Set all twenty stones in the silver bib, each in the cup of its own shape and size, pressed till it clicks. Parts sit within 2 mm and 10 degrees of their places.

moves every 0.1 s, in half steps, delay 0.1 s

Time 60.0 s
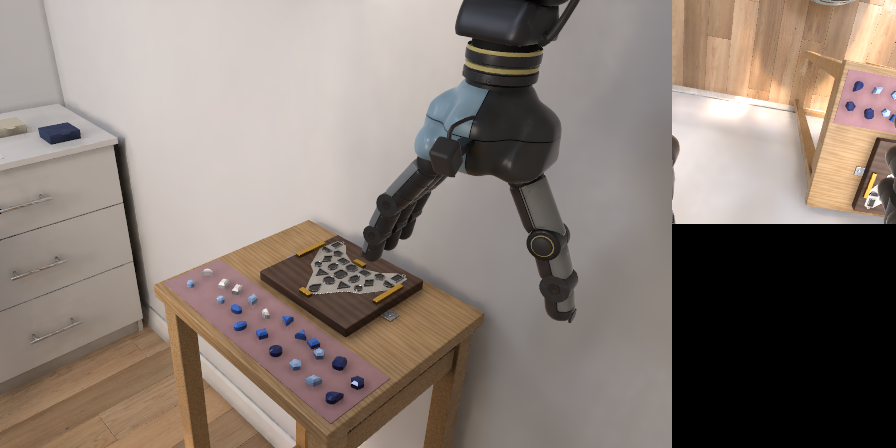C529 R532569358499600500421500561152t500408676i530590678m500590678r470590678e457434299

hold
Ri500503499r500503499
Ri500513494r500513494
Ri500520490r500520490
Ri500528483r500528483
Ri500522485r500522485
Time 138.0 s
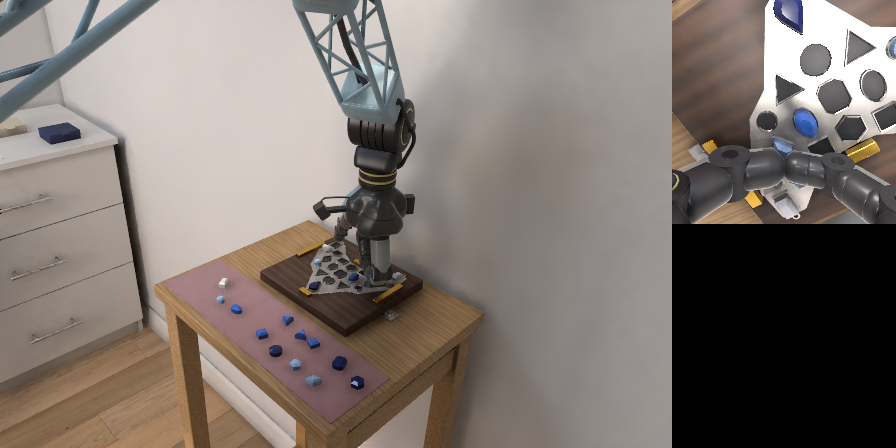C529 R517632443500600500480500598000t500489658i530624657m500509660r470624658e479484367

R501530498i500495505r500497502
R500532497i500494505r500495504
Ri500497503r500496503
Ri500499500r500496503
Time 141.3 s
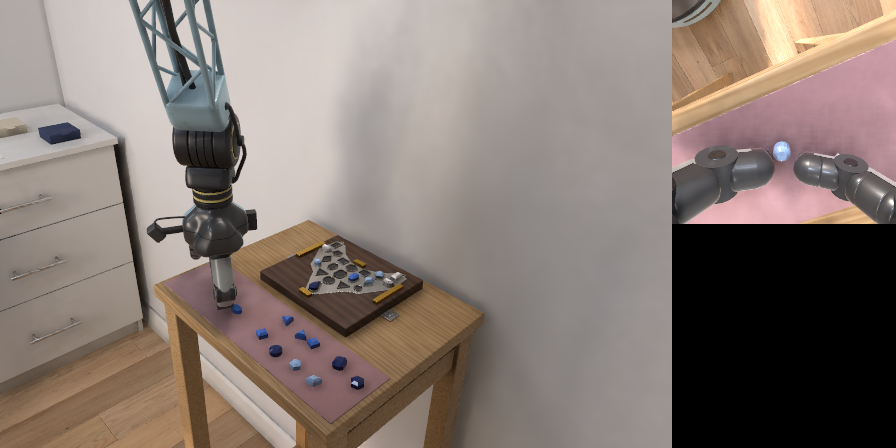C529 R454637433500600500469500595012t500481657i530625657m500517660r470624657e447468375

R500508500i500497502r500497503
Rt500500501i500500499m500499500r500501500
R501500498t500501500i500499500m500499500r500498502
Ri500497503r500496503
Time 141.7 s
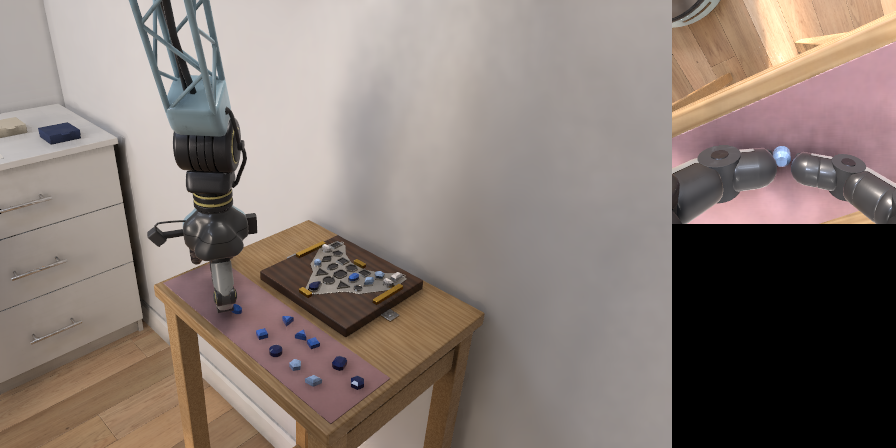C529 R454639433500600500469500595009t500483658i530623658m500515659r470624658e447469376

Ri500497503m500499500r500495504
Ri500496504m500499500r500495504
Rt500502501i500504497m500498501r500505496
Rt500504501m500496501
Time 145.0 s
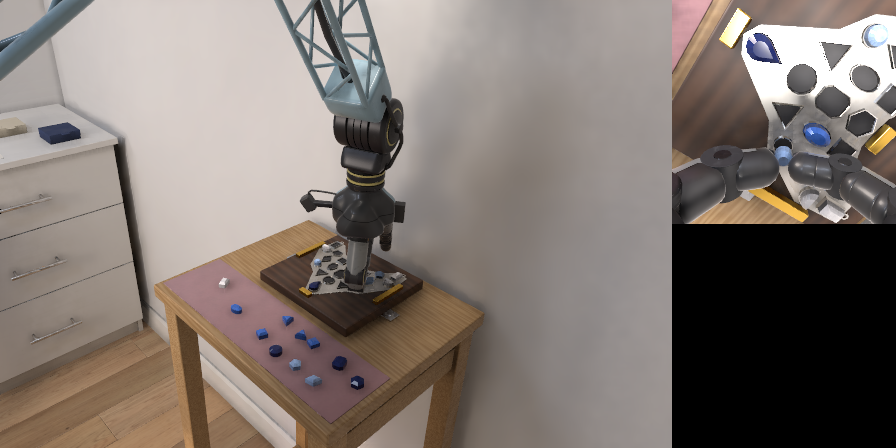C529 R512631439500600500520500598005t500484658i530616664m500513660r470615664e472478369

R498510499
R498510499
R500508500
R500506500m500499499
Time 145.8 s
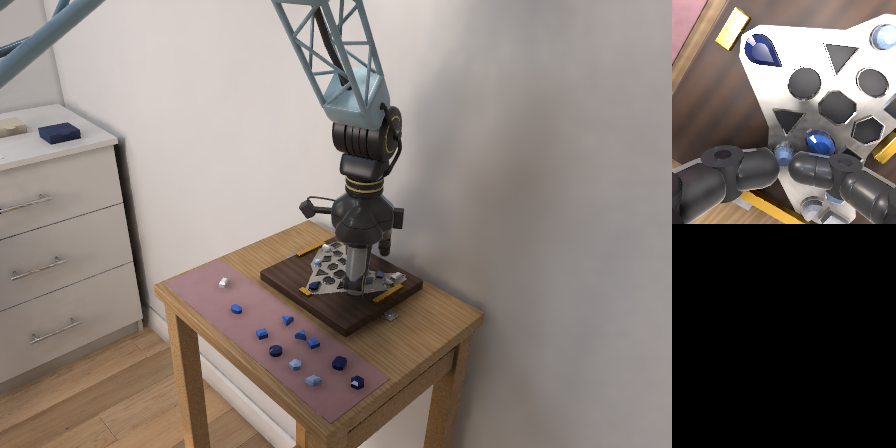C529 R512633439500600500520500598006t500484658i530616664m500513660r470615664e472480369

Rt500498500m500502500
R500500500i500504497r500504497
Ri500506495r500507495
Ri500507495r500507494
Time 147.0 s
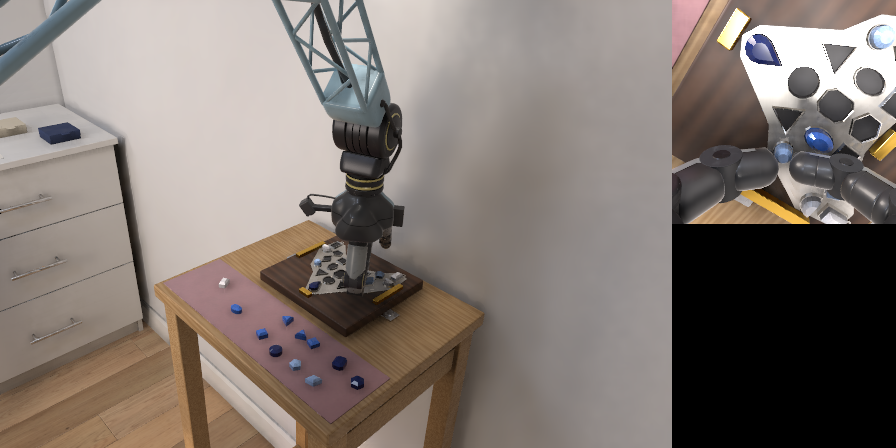C529 R512632439500600500520500598003t500486658i530624657m500512660r470625657e472479369

Rt500504500m500495500
R500506500t500504500
R500510500t500500499m500499499
R500516500t500501499i500496503m500497499r500496503
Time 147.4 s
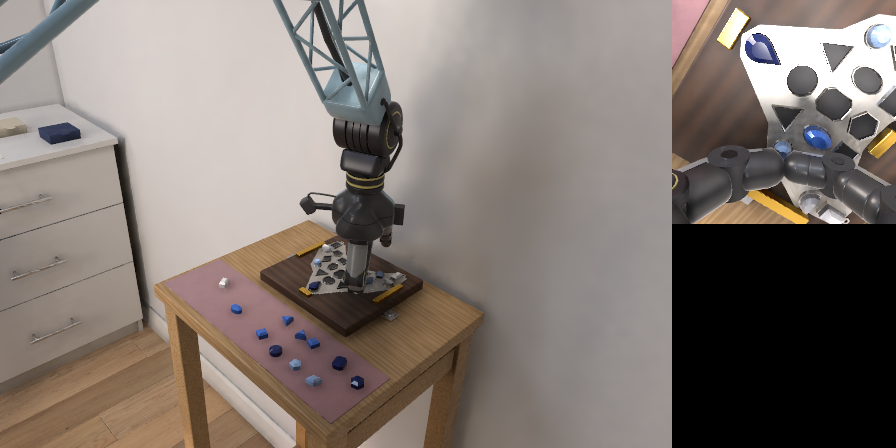C529 R512632439500600500520500598000t500489658i530625657m500509660r470625657e472479369

R500524500i500494505m500497499r500494505
R498528499i500494505r500494505
R498530499i500495504r500496504
Rr500496503
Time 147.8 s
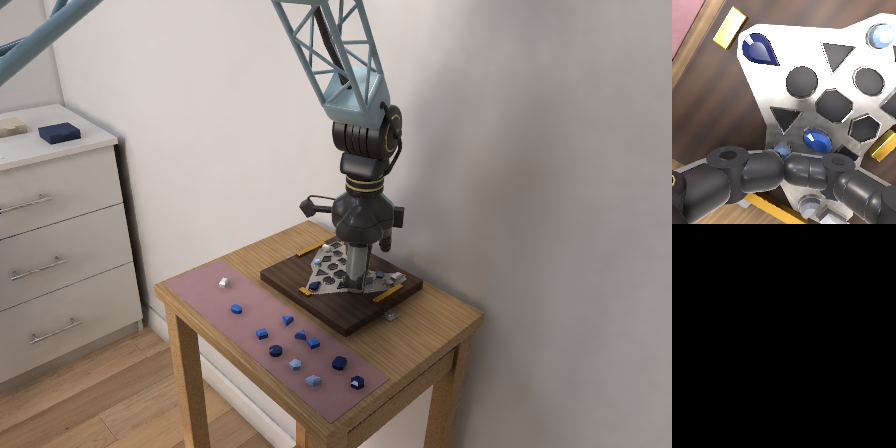C529 R512633439501600500520500598000t500488655i530619662m500509658r470619661e473480370

hold
R500528497
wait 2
R498520499
R500512497499502502500i500499501m500498502
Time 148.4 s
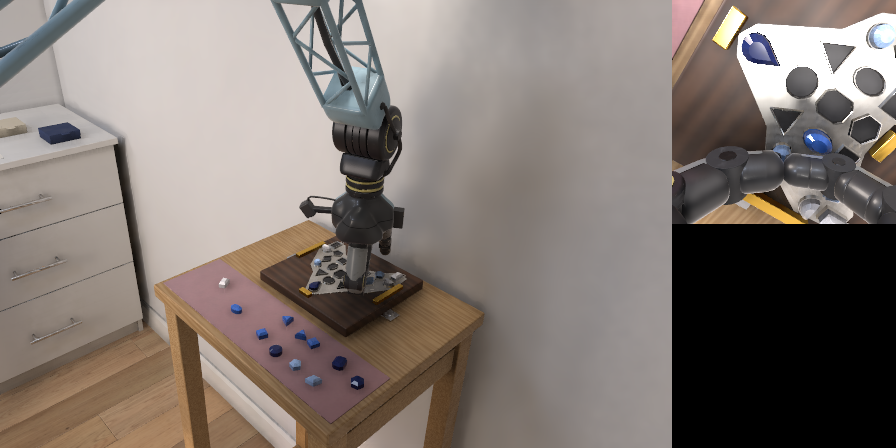C529 R512633439501600500520500598000t500488655i530617663m500509657r470616664e473480370

R496500495499504502500t500498502i500501499m500501502r500502499
R494488488500512500500t500493502i500505496m500507502r500506495
R483486470500530500500t500489502i500508494m500511501r500508494
R472488451500552500500t500491501i500507494m500510501r500507494
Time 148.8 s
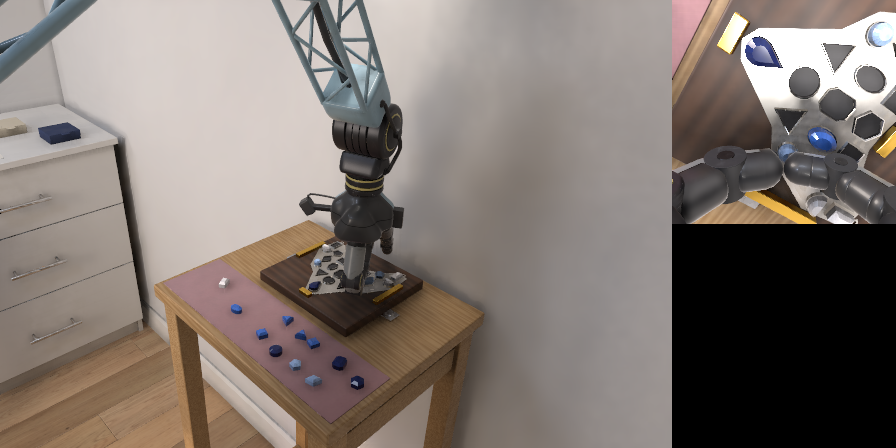C529 R511631436500600500531500595007t500483657i530621660m500514660r470621660e470477368

R463496432500572500500r500504497
R459498424500582500500
R456500419500586500500r500502498
R455504421500586500500r500501499
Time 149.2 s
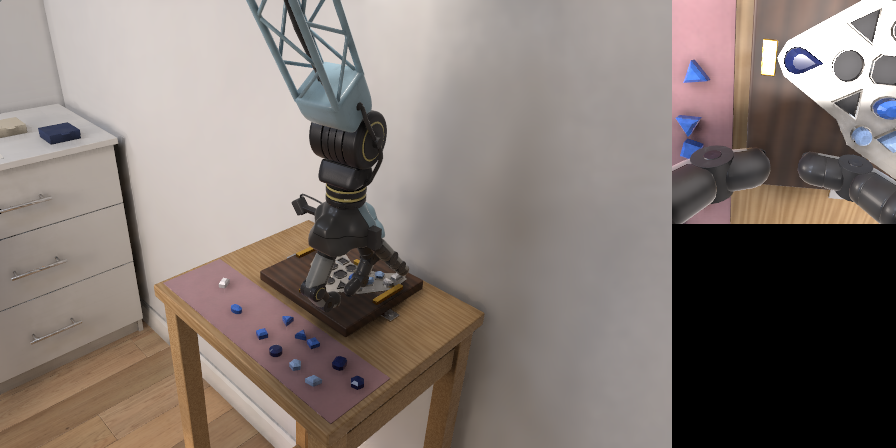C529 R503631423500600500573500569018t500478658i530624657m500520660r470624658e463469367

R457512427499580502500r500501499
R464520438499568502500
R477520458499544502500r500502498
R488516479499522502500
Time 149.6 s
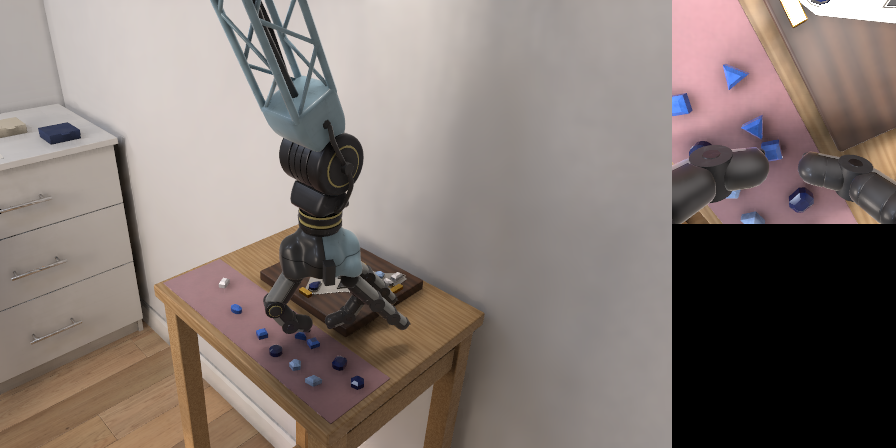C529 R495634408500600500598500520019t500477658i530625657m500520660r470623658e455464367

R496508492
hold
hold
hold
R500506503
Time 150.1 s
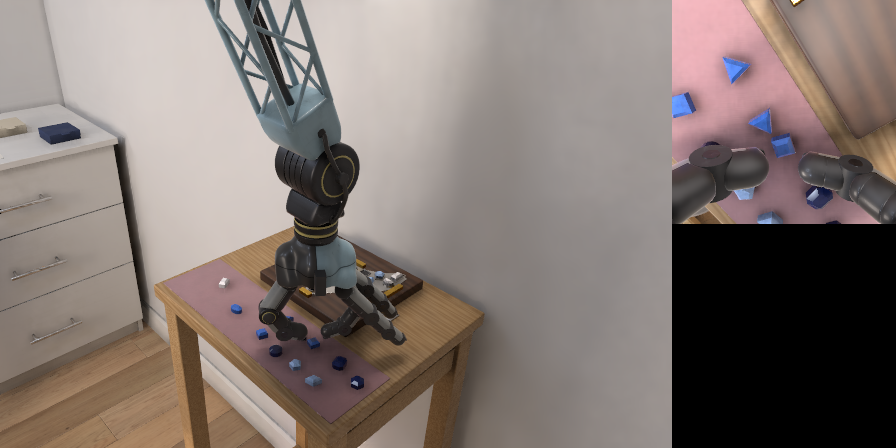C529 R494635406500600500599500515019t500477658i530625657m500520660r470623659e454464368

R500512503
R499514502
R500514500t500502500m500498500r500502498
R500510500i500498502m500498499r500501499
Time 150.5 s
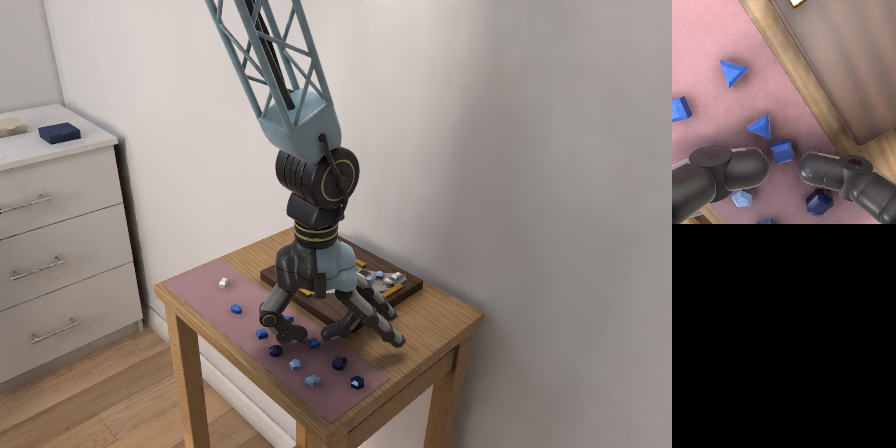C529 R494637407500600500599500515019t500477658i530625657m500520660r470623659e455465369

R500506500i500497503m500498499r500499500
R500502500t500499500i500501500m500499500r500502498
Rt500500499i500498502m500498500r500502498
Rt500501500i500502499m500499501r500505495
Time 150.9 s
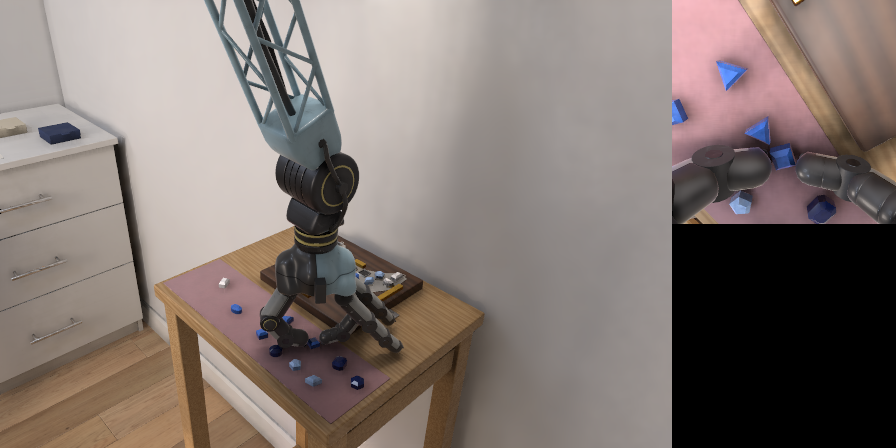C529 R494638407500600500599500515016t500479658i530623658m500518659r470619662e456466369

Rt500505500m500496500
Rm500495500
Rt500505500m500495500
Rt500504500m500495500
Rt500499500m500499500
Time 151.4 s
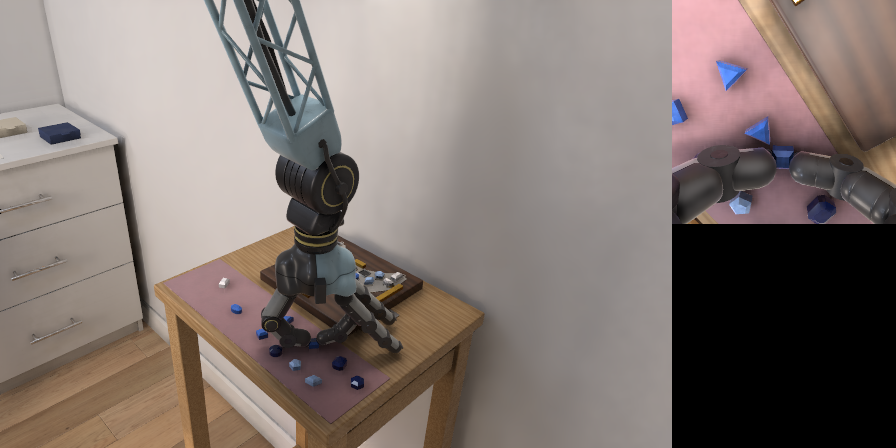C529 R494638407500600500599500515008t500483658i530624658m500514660r470619662e456466369

Rt500500499i500499501m500498498r500504497
Ri500498502r500502498
Rt500502499i500497502m500497499r500501499
Ri500497502
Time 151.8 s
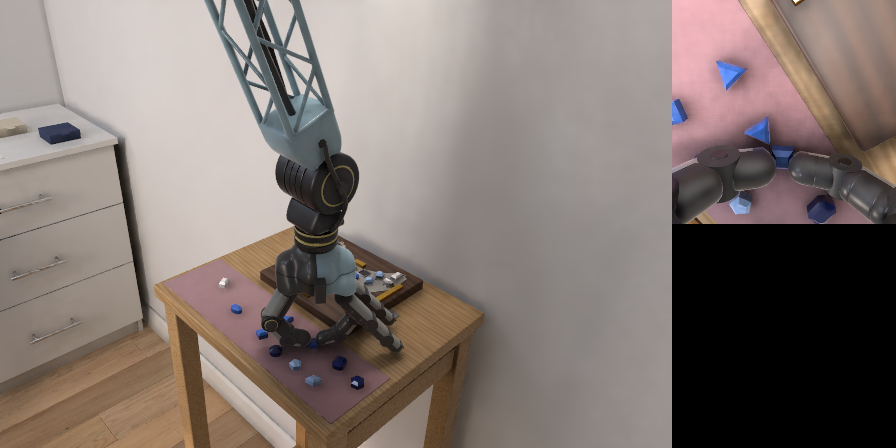C529 R494638407500600500599500515008t500482658i530623659m500513660r470621661e456466369

Rr500496503
Ri500496503
hold
R500492500
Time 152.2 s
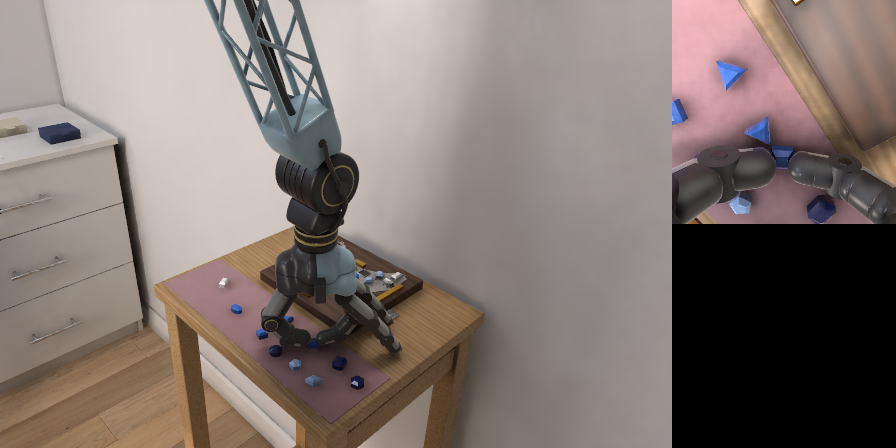C529 R494638407500600500599500515007t500482658i530618662m500513660r470617663e456466369

R500480500
R500466503500496500500i500499501r500499501
R504458508500488500500
R514466525500466500500
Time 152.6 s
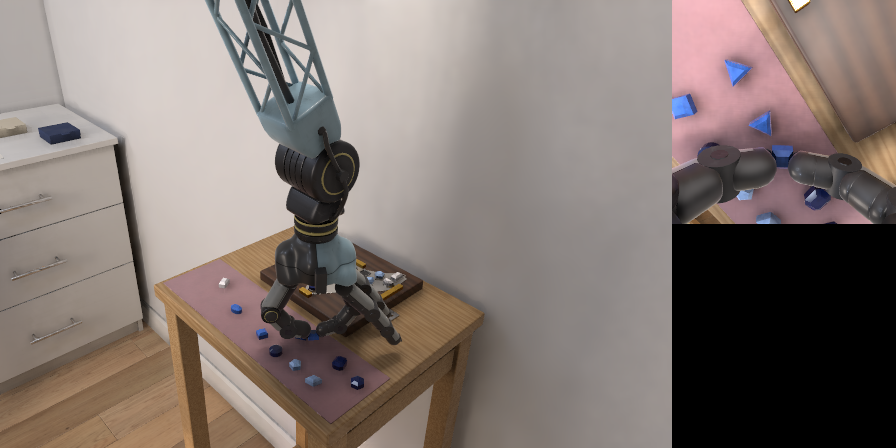C529 R494633407500600500599500517007t500482658i530616664m500513661r470617664e454464368

R523480540498444499500
R529494554498422499500
R530498563500410500500
R533498565500404500500
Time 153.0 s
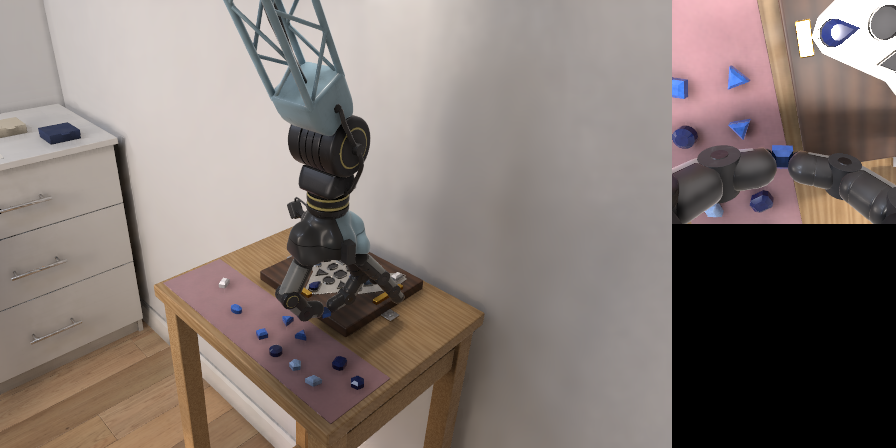C529 R499629417500600500580500560007t500482658i530616664m500513661r470616664e457464366

R534500568500404500500
R533500570500404500500
R531500568500404500500
R531500566502404501500
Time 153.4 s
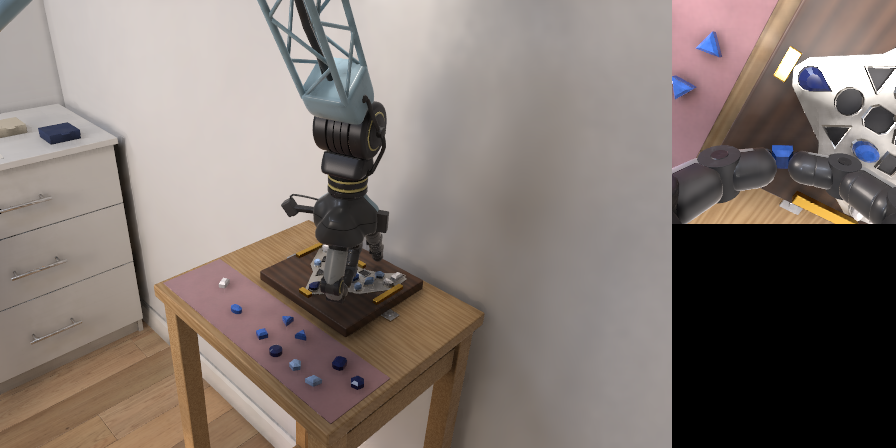C529 R506629431500600499521501598007t500482658i530616664m500513661r470616664e468471365

R531500566502406501500
R530500563503408500500
R527502558501414498500
R519502544501434498500
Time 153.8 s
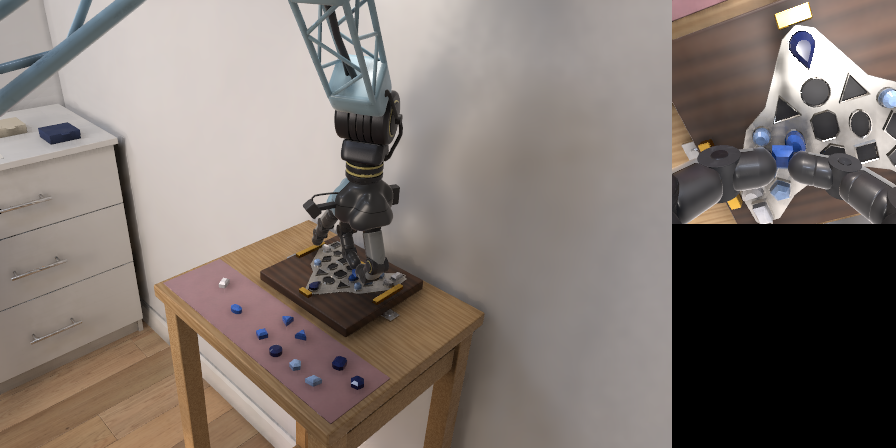C529 R512629445500600500453500588007t500482658i530616664m500513661r470616664e479482365

R513504530501456498500
R506504515501478498500
R502504504500492500500
hold
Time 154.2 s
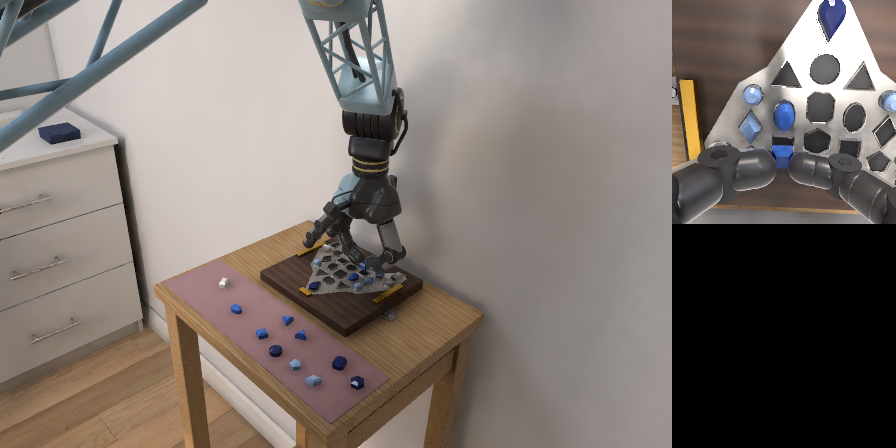C529 R515630451500600499429501571007t500482658i530616664m500513661r470616664e483489366

R500500500
R500500500
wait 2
R500502500502502501500
R500506500
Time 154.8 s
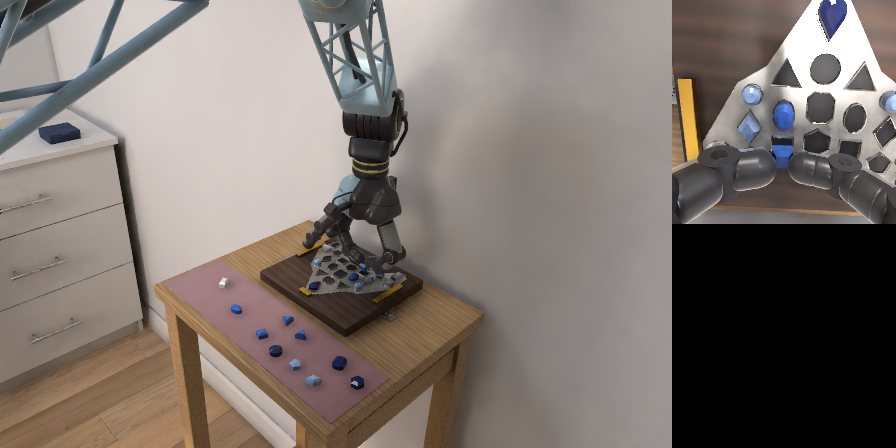C529 R515631451500600499429500571007t500482658i530616664m500513661r470616664e483489366

R501510498500502500500
R500510500
R500510500
R500508500t500501500
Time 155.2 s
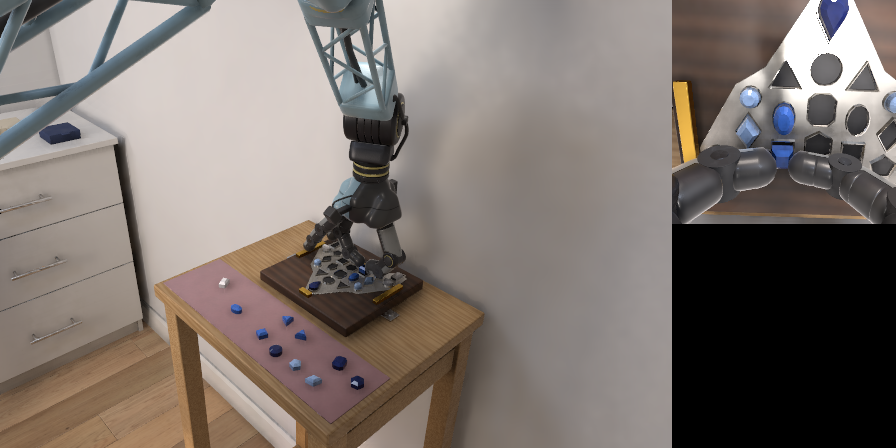C529 R515632451500600500430500572007t500482658i530616664m500513661r470616664e484490367

Rm500499500
R500504500t500499500m500501500
hold
Rt500498500m500502500
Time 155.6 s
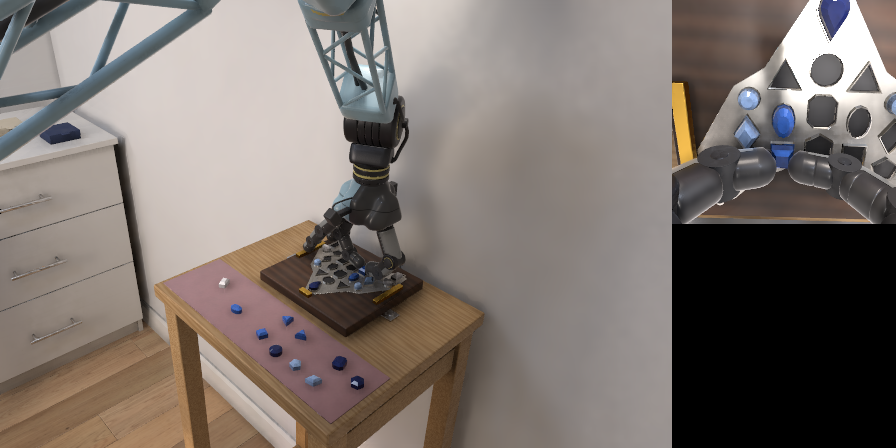C529 R515633451499600500430499572007t500482658i530617664m500513661r470616664e484490367

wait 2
Rt500498500
hold
Rt500498501
Rt500498501i500498501
R500502500
R500500500t500498501
R501498498t500501500i500508494m500497499r500509493
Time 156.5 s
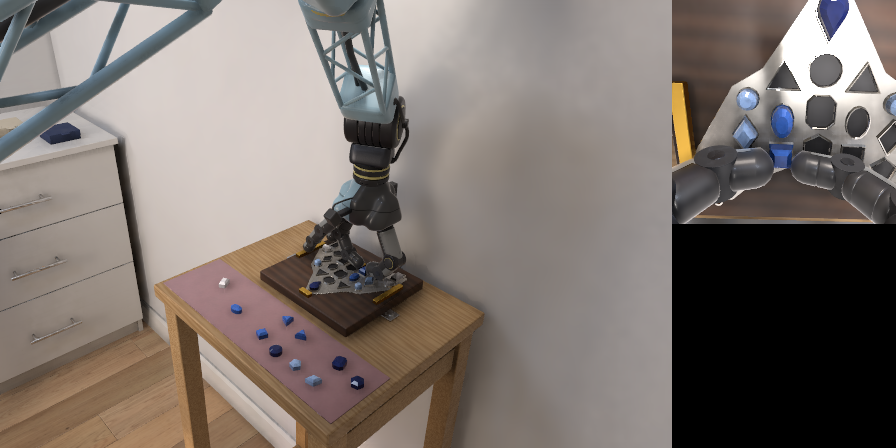C529 R515633451499600500430499572012t500480658i530616664m500515661r470616664e484490367

R503494500t500505500m500494499
R503490500t500506500i500507494
Rt500505500m500499500
Rt500501500
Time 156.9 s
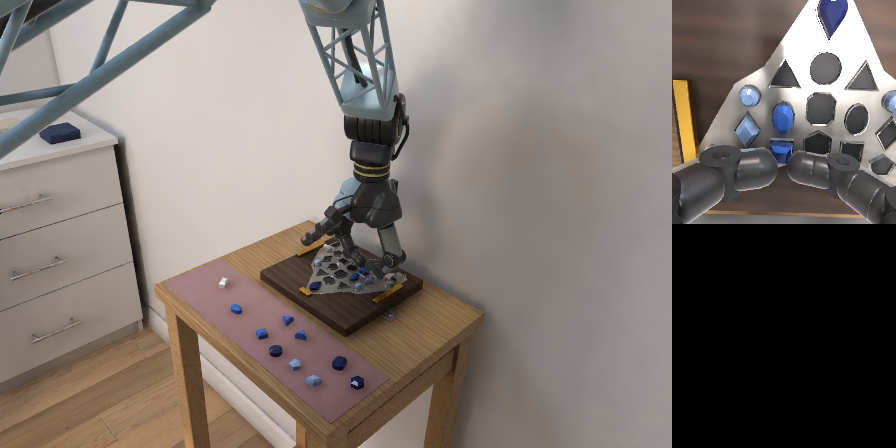C529 R515632451500600500430500572005t500484658i530622659m500512661r470624657e484489366

R500504500t500500499i500501499m500496498r500498501
R500510500i500501499r500497503
R500518500i500500499r500495504
R501524498i500500499r500494505
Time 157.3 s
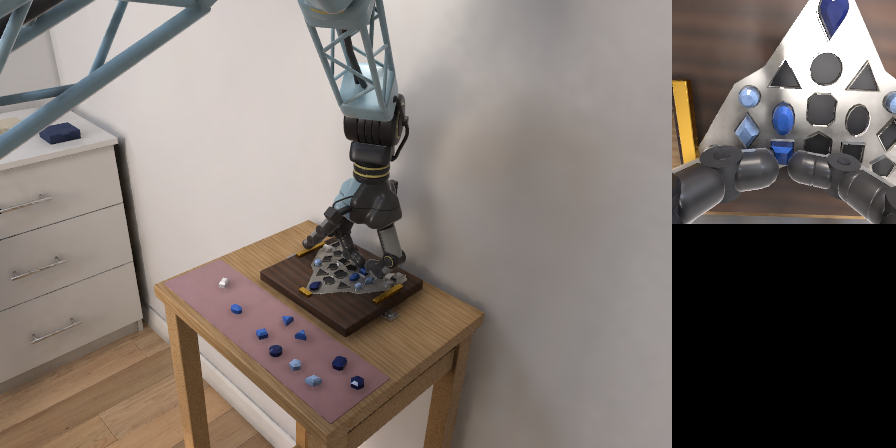C529 R515633451500600500430500572005t500484657i530619662m500513661r470623659e484490367

R501528498i500501499r500497502
R500530500
hold
R500528500
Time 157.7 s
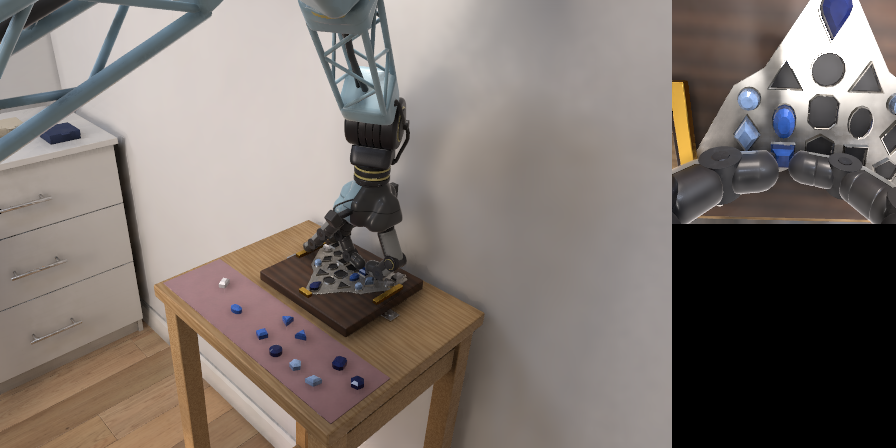C529 R515634451499600501430499572006t500484654i530619662m500513661r470615665e485491367

hold
hold
R500520500
R498510499t500500503m500496499r500503498
R494496495t500500501i500501500m500499500r500501499
